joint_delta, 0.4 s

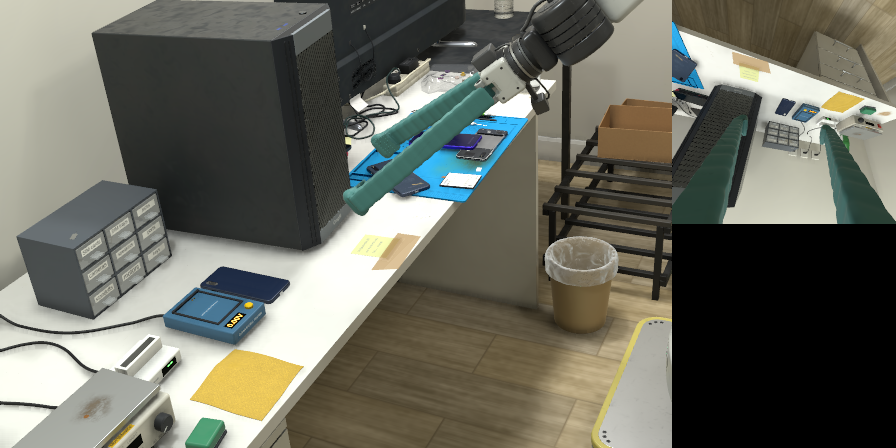R joints -57 -3 119 -63 37 -94, 641 498 244, 77 20 -60, -25 97 0, 189. Torso joints 97. Camera -44 1710 922, 47 -74 -48, -87 -48 -11

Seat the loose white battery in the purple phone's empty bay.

R585455560498425672444
